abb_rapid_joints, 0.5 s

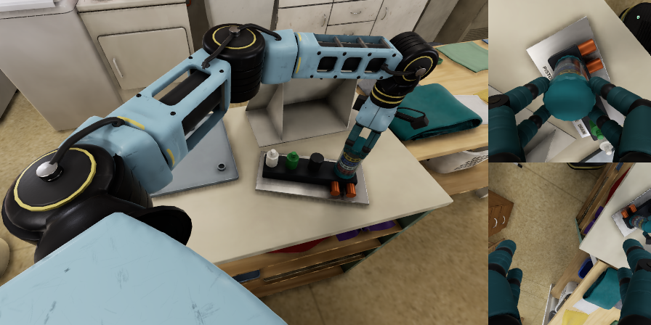R joints 139 7 -138 37 -33 110 108, 541 -180 488, 0 0 -100, 0 100 0, 112, tips 19 -66 131, 19 66 131, -19 66 131, -19 -66 131. L joints 92 23 -96 64 -86 87 -129, 586 142 166, 0 0 -100, -98 -19 0, 40, tips 20 28 130, 19 -29 131, -19 -29 131, -19 29 131. Torso joints 787. Base. Head 46 52. Camera 107 54 600, 42 44 -79, 72 -69 0
T_ROB_R: MoveAbsJ [138.6,7.3,-138.2,36.9,-33.0,109.6,108.3], vmax, fine, tool0;
T_ROB_R: g_MoveTo 111.7;
T_ROB_R: Set_thumb [18.6,-65.8,131.2];
T_ROB_R: Set_index [18.6,65.7,131.2];
T_ROB_R: Set_middle [-18.6,65.7,131.2];
T_ROB_R: Set_ring [-18.6,-65.7,131.2];
T_ROB_L: MoveAbsJ [92.4,23.3,-95.5,64.1,-86.2,86.7,-128.8], vmax, fine, tool0;
T_ROB_L: g_MoveTo 40.3;
T_ROB_L: Set_thumb [19.7,27.7,129.9];
T_ROB_L: Set_index [18.6,-28.8,130.6];
T_ROB_L: Set_middle [-18.6,-28.7,130.7];
T_ROB_L: Set_ring [-18.6,28.5,130.8];
Set_torso [786.7];
Set_base [0.0,0.0,0.0];
Set_head [46.2,52.0];

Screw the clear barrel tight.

T_ROB_L: MoveAbsJ [91.8,23.5,-94.8,64.3,-86.9,86.9,-160.9], vmax, fine, tool0;
T_ROB_L: g_MoveTo 25.6;
T_ROB_L: Set_thumb [19.0,7.3,123.5];
T_ROB_L: Set_index [18.6,4.2,117.1];
T_ROB_L: Set_middle [-18.6,4.8,117.3];
T_ROB_L: Set_ring [-18.6,-5.5,117.1];
Set_base [0.1,-0.1,0.0];
Set_head [46.1,52.0];
